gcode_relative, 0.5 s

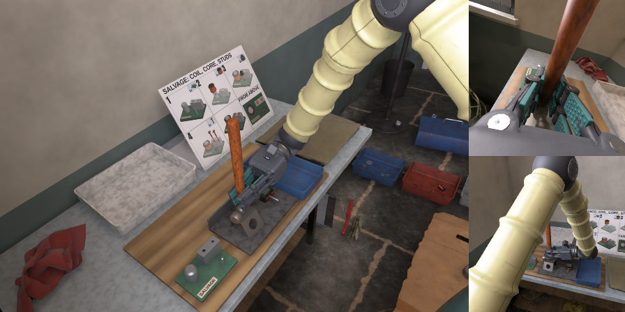R 637 100 130, -39 88 -25, 91 41 0, 17. Camera 100 297 718, 74 -26 -62, -39 -92 -8

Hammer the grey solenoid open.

G91 G1 X3.3 Y0.9 Z173.0 A1.0 B0.4 C-5.7 S0.0
